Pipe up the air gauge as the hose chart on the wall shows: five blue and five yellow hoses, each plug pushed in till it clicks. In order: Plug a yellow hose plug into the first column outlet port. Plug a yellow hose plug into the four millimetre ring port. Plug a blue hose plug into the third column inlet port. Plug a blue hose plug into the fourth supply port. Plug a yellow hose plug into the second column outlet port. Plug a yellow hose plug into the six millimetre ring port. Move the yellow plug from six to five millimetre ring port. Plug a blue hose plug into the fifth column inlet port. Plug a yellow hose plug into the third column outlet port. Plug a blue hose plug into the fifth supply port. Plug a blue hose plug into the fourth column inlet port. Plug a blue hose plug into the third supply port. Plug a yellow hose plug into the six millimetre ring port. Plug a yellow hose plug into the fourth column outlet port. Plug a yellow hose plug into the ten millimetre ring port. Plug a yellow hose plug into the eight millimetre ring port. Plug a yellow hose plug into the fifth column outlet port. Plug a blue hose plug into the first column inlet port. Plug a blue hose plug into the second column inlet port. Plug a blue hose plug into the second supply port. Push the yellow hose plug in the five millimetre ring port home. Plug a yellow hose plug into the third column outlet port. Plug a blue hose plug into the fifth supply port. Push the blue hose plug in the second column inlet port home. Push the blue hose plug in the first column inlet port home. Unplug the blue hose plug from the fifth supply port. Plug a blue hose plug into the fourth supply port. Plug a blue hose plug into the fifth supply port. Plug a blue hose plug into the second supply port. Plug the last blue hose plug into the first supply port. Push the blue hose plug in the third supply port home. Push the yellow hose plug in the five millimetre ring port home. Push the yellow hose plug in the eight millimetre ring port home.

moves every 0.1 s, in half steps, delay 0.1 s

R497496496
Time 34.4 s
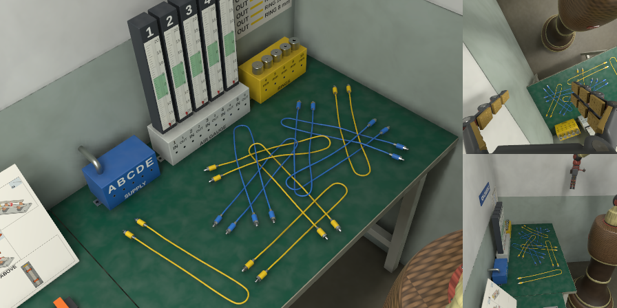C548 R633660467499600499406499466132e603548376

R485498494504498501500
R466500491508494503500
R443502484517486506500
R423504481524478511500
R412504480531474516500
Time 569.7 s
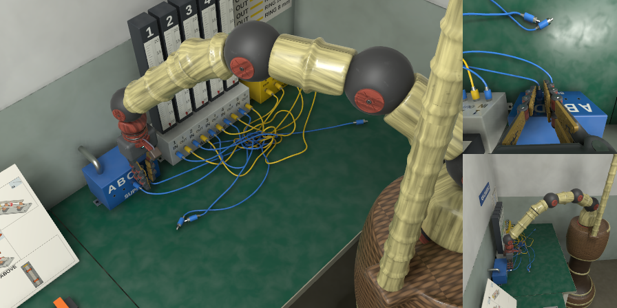C548 R425780489499600501428500430018e502649449

hold
R505470495
R509444493500500502514
R516434486500492502500
R527446476500482500500
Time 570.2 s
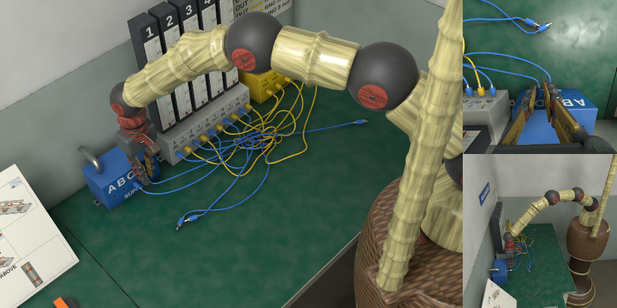C548 R425773488498600502429500430018e504643448

R535462465500466500500
R544474455500448500500
R550486451500438500500
R550488451500434500500
R550494451500432500500
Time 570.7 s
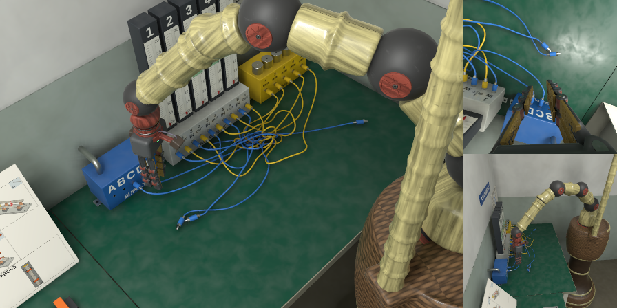C548 R436766477496600501465499407032e510628443

R550498451500434500500
R550502451500436500500
R548506451500442502500
R543516458500454500500
R534524467500468500500
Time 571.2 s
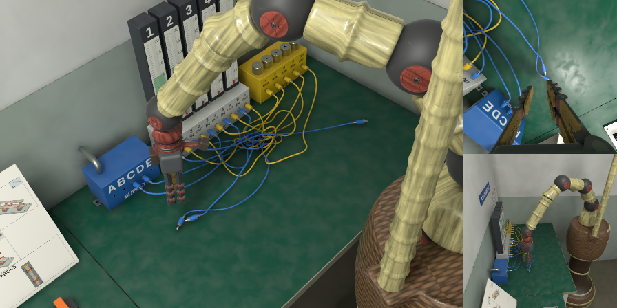C548 R448768464495600499522500402032e515619437

R519534479498484500500
R511536490
R506524497
R504504497500500500500
hold
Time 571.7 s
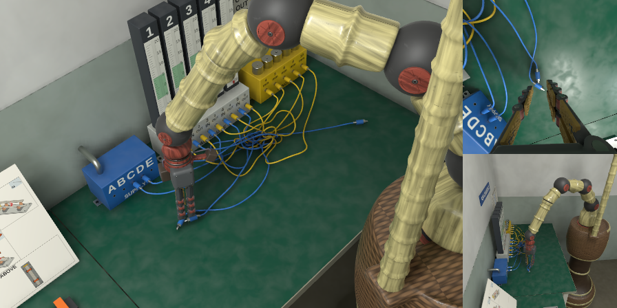C548 R452776460495600497532499405032e514623437

hold
hold
hold
R515514506502496500490
R528532512502494498500
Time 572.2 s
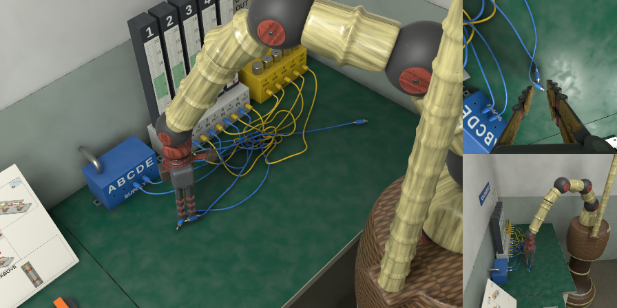C548 R452776460495600498533500406032e514622437

R534548513501494496500
R528552512502494498500
R521548505
R510534501502498500500
R502514502
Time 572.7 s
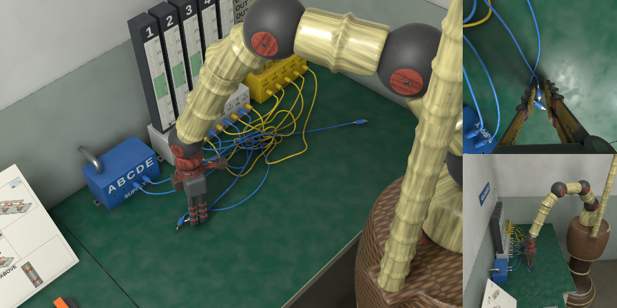C548 R458789463498600498537499407022e512630440

R501502504
hold
hold
hold
R502498502
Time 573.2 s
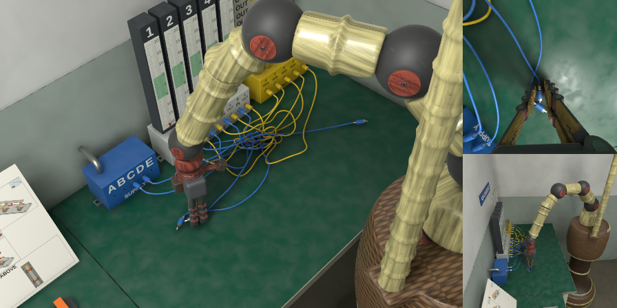C548 R458791464498600499538500407021e511632441

R501500504500502500478
hold
hold
R504498499
hold
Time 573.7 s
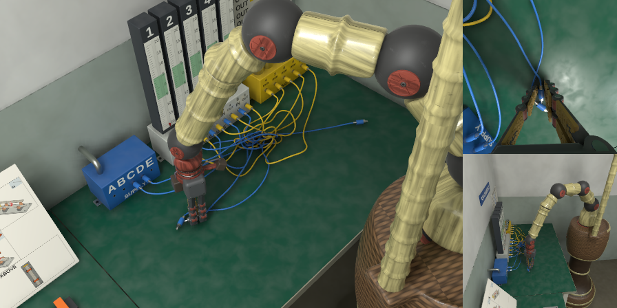C548 R458791465498600499537500407019e511632441

hold
hold
hold
hold
hold
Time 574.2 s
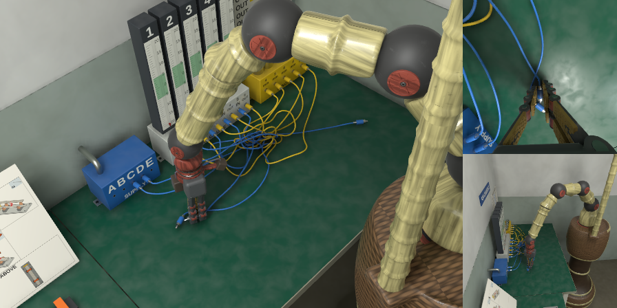C548 R458791465498600499537500407012e511632441

hold
hold
R504474497
R502452498500502500500
R492438499500512502500
R486442498500524500500
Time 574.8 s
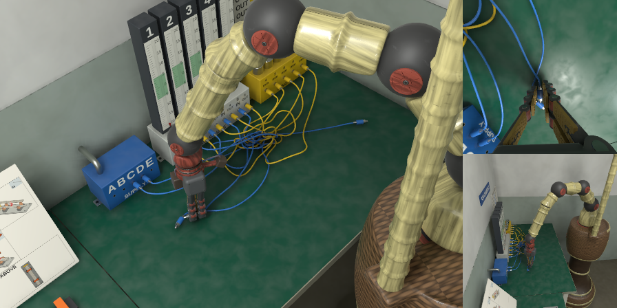C548 R458786465497600499537500407012e512629440

R468454500500532500500
R456470500498538498500
R450478501498542498500
R452476503500546500500
R457476508500546502500
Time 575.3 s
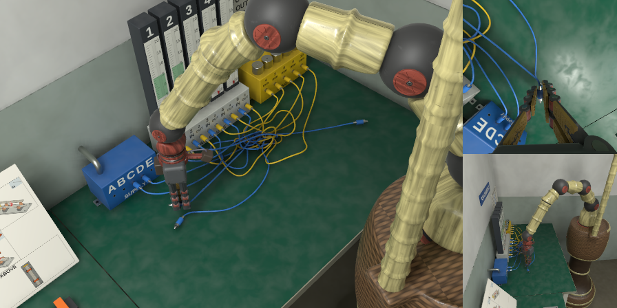C548 R448776465498600499506499400012e511626438

R464480515500548502500
R476486532500548502500
R486492544500548502500
R493496551500546502500
R493496553500546500500
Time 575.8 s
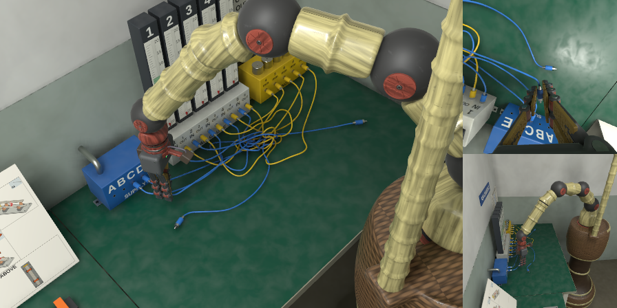C548 R440773472498600501462500407012e509629440

R495498553500544500500
R493502551500538500500
R489516548500530502500
R485530538502520502500
R486532528502510500500
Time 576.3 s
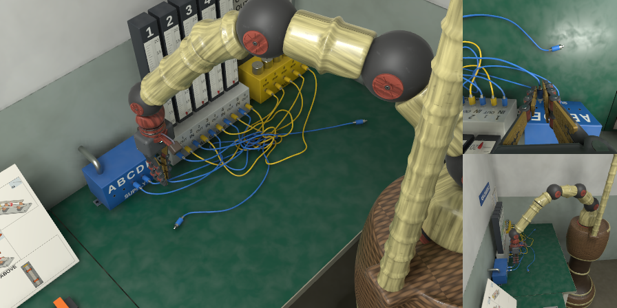C548 R437775486499600500431500428012e508636448

R487522520
R493512509500500502500
R500504502
R502498500
hold
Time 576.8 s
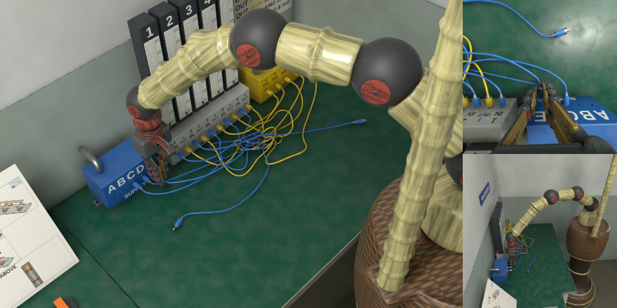C548 R434781491499600501428500431012e506644451

hold
hold
hold
hold
hold
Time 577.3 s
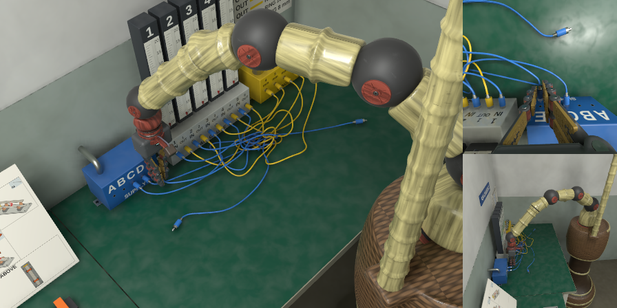C548 R434781491499600501428500431012e506644451

hold
hold
hold
hold
hold
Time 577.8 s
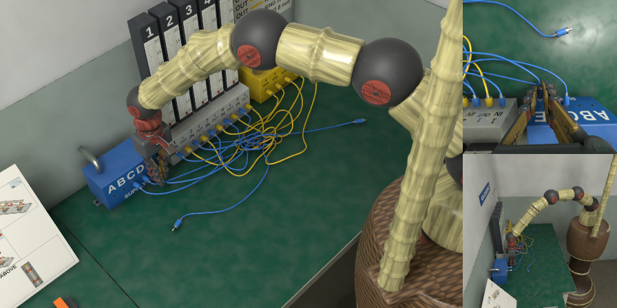C548 R434781491499600501428500431012e506644451

hold
hold
hold
hold
hold
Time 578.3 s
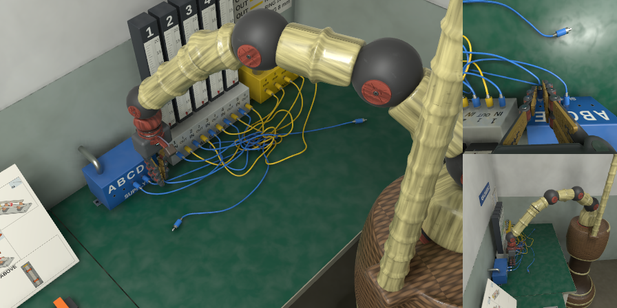C548 R434781491499600501428500431012e506644451

hold
hold
hold
hold
hold
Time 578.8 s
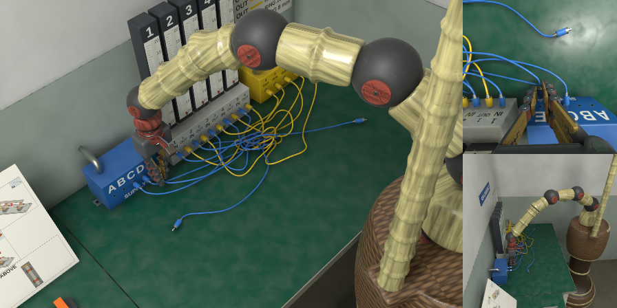C548 R434781491499600501428500431012e506644451

hold
hold
hold
hold
hold
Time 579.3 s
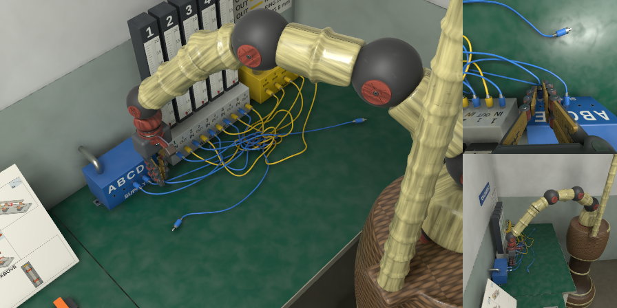C548 R434781491499600501428500431012e506644451

hold
hold
hold
hold
hold
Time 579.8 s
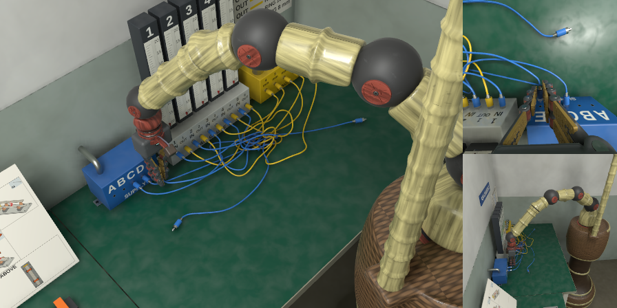C548 R434781491499600501428500431012e506644451

hold
hold
hold
hold
hold
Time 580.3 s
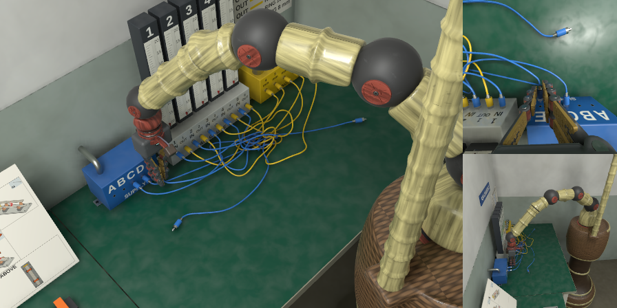C548 R434781491499600501428500431012e506644451

hold
hold
hold
hold
hold
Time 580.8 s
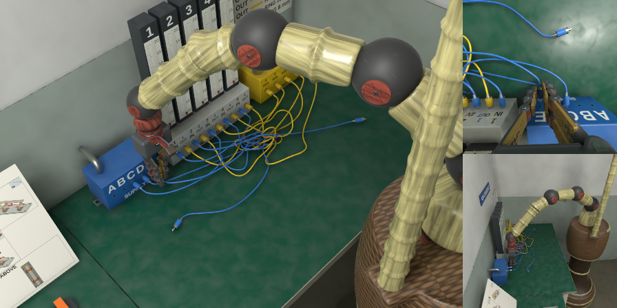C548 R434781491499600501428500431012e506644451

hold
hold
hold
hold
hold
